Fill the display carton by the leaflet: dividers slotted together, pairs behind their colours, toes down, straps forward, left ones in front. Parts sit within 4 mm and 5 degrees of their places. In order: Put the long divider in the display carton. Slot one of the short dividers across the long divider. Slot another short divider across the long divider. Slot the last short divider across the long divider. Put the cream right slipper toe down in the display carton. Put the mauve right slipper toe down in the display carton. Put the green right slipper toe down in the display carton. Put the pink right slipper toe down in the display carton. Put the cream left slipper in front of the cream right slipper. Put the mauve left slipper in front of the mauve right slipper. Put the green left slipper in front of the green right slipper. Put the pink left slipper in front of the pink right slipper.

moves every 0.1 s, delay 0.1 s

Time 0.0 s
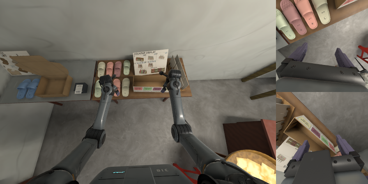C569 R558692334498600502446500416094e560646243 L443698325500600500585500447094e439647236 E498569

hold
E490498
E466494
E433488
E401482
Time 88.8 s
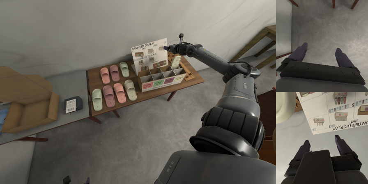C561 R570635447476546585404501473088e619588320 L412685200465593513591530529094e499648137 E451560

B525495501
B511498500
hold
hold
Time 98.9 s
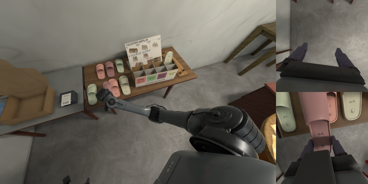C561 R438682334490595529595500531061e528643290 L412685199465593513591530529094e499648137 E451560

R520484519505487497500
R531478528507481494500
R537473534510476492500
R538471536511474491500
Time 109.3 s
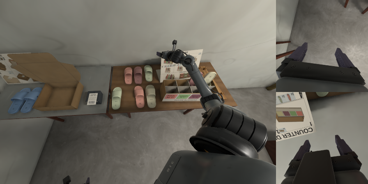C561 R551637424477550584403487482087e603631303 L412685199465593513591530529094e499648137 E451560

R493519499488517522500e468520499
R493518499488518521500
R492518498488518521500
R493517498488518521500
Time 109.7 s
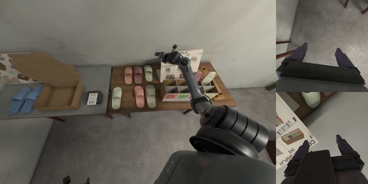C561 R548645424481558579412454512094e589638303 L412685199465593513591530529094e499648137 E451560

R494517498488519520500
R494517499488520520500
R494516499489520520500e468509498
R494515498490520519500e470507497
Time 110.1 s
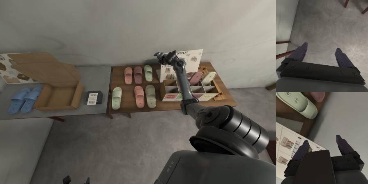C561 R545652423483566573438435544094e575643302 L412685199465593513591530529094e499648137 E451560

R494516498489521518500e474505498
R494516499489522518500e477503500
R494515499490523517500e480502500
R494515498490523517500e483501500
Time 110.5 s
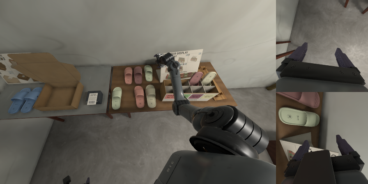C561 R542659423486573567477432570094e564644302 L412685199465593513591530529094e499648137 E451560

R495515498490523516500e485499501
R494515498491523515500
R494515498491524515500
R494515498491525515500
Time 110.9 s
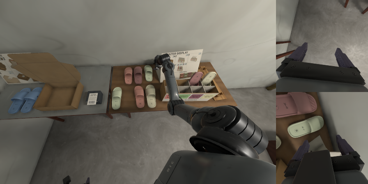C561 R540666422490580560520443580094e558644302 L412685199465593513591530529094e499648137 E451560

R494515498491525514500
R494515498492525514500
R494516498492526513500
R493516498492526512500
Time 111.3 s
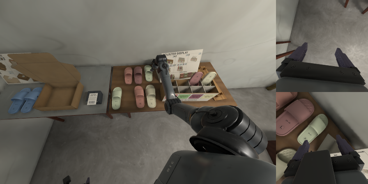C561 R537673421493585552560462570094e553642304 L412685199465593513591530529094e499648137 E451560

R493516498492526512500
R492517498492527512500
R492518498493527511500
R491518498493527510500
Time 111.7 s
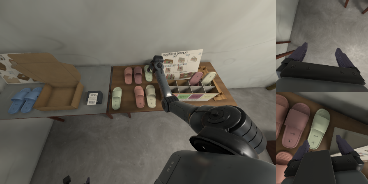C561 R534680420496590543589484542094e548639308 L412685199465593513591530529094e499648137 E451560

R491519497493527509500
R491520497494526508500
R492522498496519505500
R494521499498510503500
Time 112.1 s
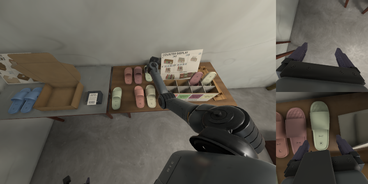C561 R530689419500594535600499505094e542635312 L412685199465593513591530529094e499648137 E451560

R497513499499504501500
hold
hold
hold
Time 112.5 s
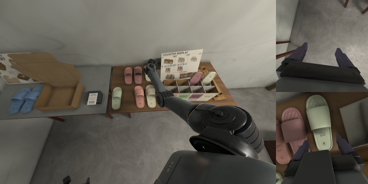C561 R529694419500594534600500499094e541634313 L412685199465593513591530529094e499648137 E451560

hold
hold
R500500500
hold
R501500500
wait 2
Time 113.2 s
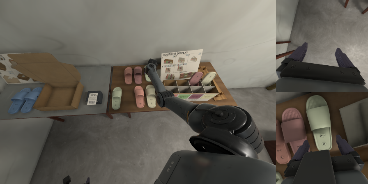C561 R529694418500594534600500499094e541634312 L412685199465593513591530529094e499648137 E451560

hold
R501511500
R501523499
R501527499
R501526500
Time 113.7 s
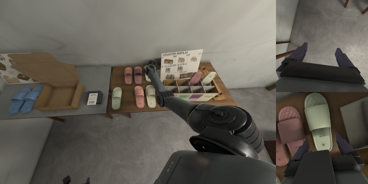C561 R529700418500594534600500499094e541633313 L412685199465593513591530529094e499648137 E451560

R501523500
R500518500
R499510500
hold
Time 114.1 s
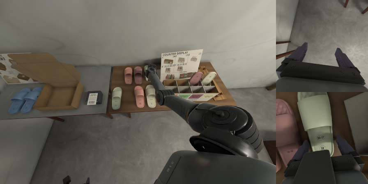C561 R530709418500594534600500499094e541632315 L412685199465593513591530529094e499648137 E451560

hold
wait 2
R500500499500500500462
hold
R500501500
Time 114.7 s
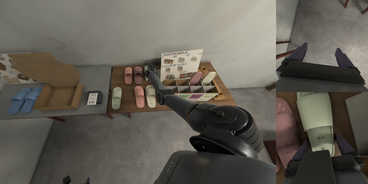C561 R530709418500594534600500499094e541632315 L412685199465593513591530529094e499648137 E451560

hold
hold
hold
hold
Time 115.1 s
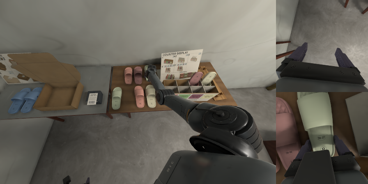C561 R529710418500594534600500499074e541632315 L412685199465593513591530529094e499648137 E451560

hold
R501494499
R501485496
R500476494
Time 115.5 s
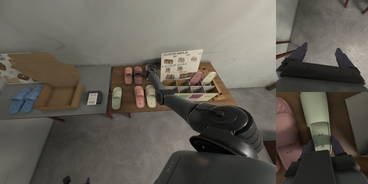C561 R530708418500594534600500499060e541634313 L412685199465593513591530529094e499648137 E451560

R499468494
R499468496
R500474497
R500483498
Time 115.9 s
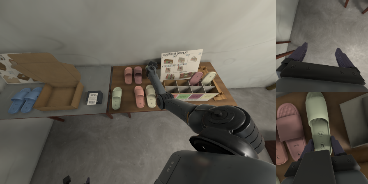C561 R530695415500594534600500499059e542637309 L412685199465593513591530529094e499648137 E451560

hold
R500499500
hold
hold
R500509502
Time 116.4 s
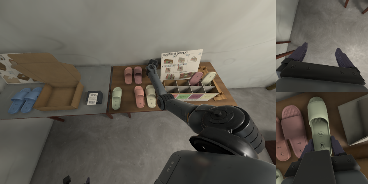C561 R530692415500594534600500499059e543637309 L412685199465593513591530529094e499648137 E451560

R500518505
R500523506
R500524507
R500522505
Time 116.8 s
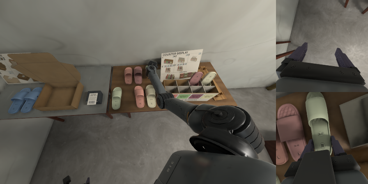C561 R530700417500594534600500499059e541635312 L412685199465593513591530529094e499648137 E451560

R500519503
R500516502
R500512501
hold
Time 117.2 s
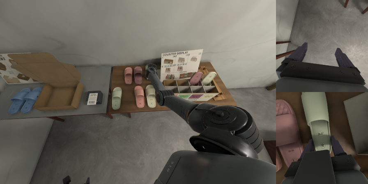C561 R530708418500594534600500499059e541632315 L412685199465593513591530529094e499648137 E451560

R500501500
hold
hold
R500500500500500500535
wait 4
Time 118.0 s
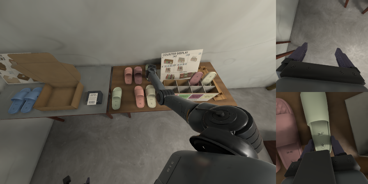C561 R530709418500594534600500499060e541632315 L412685199465593513591530529094e499648137 E451560

hold
hold
hold
hold
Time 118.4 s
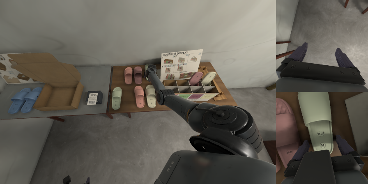C561 R530709418500594534600500499094e541632315 L412685199465593513591530529094e499648137 E451560

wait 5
R501502507
R501503513500501500500
R501501511
hold
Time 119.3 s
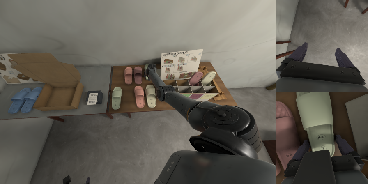C561 R530710422501594534600500498094e542627320 L412685199465593513591530529094e499648137 E451560

hold
hold
hold
hold
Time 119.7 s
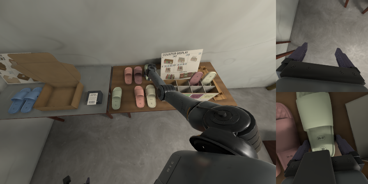C561 R530710422501594534600500498094e542627320 L412685199465593513591530529094e499648137 E451560

R500500500500500500462
hold
hold
hold
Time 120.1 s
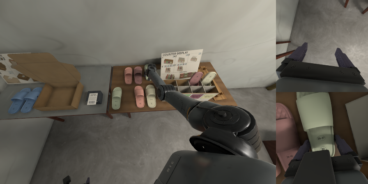C561 R530710422501594534600500498081e542627320 L412685199465593513591530529094e499648137 E451560

hold
hold
hold
hold
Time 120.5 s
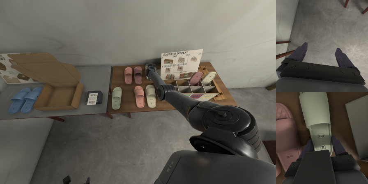C561 R530710422501594534600500498062e542627320 L412685199465593513591530529094e499648137 E451560

R500494499
R500485497
R500476495
R500468494
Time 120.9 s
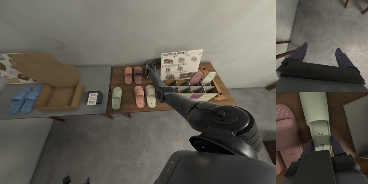C561 R530704421501594534600500498059e541631316 L412685199465593513591530529094e499648137 E451560

R500468495e497509490
R500474496
R499483498
R500493500
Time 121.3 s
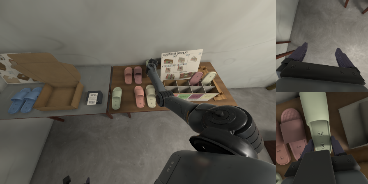C561 R530693419500594534600500498059e541634313 L412685199465593513591530529094e499648137 E451560

hold
hold
hold
R501492498502493498500
R502483497504485496500
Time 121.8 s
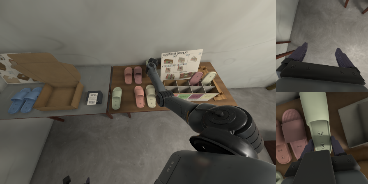C561 R530692419500594534600500500059e541635312 L412685199465593513591530529094e499648137 E451560

R503477496505478493500
R503474498506474491500
R503473501507473490500
R502473502507473490500
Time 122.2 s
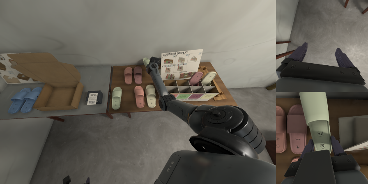C561 R531681417498591542593487533059e548640307 L412685199465593513591530529094e499648137 E451560

R502475503507473489500
R502476503507473488500
R502476504508474488500
R502477504508474488500
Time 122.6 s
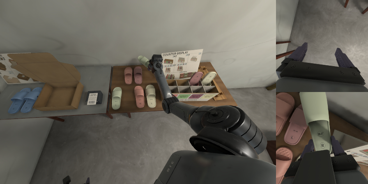C561 R532670418495587550568467565059e553642305 L412685199465593513591530529094e499648137 E451560

R502477505509474487500
R502478505509475486500
R502478505509476485500
R502478505509476485500
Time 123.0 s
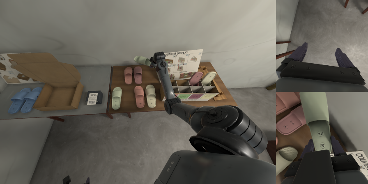C561 R533660420491581558530447579059e557643304 L412685199465593513591530529094e499648137 E451560

R502479505509476485500
R502479505510477485500
R502479505510477484500
R501479505510477483500
